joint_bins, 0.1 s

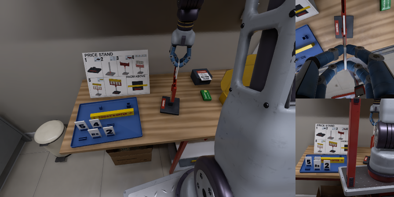R joints 14 20 106 -1 53 104, 702 -128 1155, 0 -1 -100, -46 -89 1, 0, tips 18 -6 146, 18 8 146, -18 8 146, -18 -6 146. Torso joints 534. Base. Head -17 47. Camera 213 167 1505, 65 -19 -73, -29 -96 0

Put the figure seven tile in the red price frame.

128 129 129 128 127 128 0 128 128 128 128 128 128 128 128 128 128 128 128 128 128 128 128 128 128
